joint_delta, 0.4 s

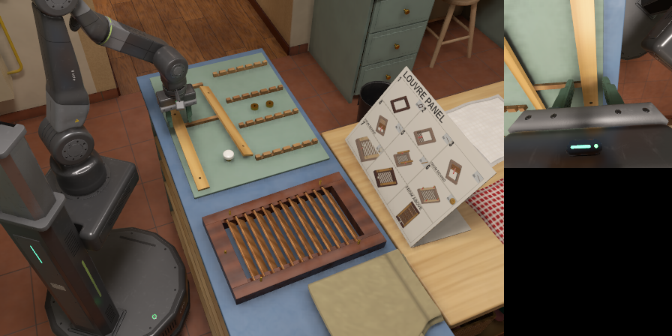R joints 37 19 113 2 47 105, 289 -243 951, 3 2 -100, -60 80 0, 50. Torso joints 451. Base. Camera -695 -747 2001, 62 17 -76, 27 -96 0

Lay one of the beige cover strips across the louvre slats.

R502502499510499491500 B500500500
